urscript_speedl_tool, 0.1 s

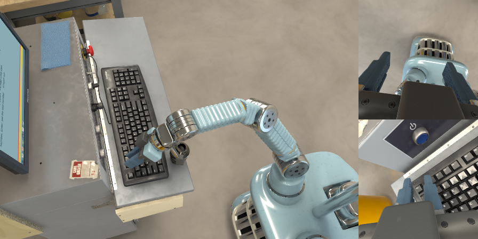R -143 955 348, -69 70 -19, 8 33 94, 22. L 206 988 -33, 0 100 0, -26 0 96, 94. Camera 1068, 0 89 45, 100 0 0

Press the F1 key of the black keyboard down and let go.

speedl(in_tool([-0.020, 0.021, 0.129, 0.00, 0.00, 0.00]), a=5) # right
rq_move(196) # right
speedl(in_tool([0.000, 0.000, 0.000, 0.00, 0.00, 0.00]), a=5) # left
rq_move(0) # left
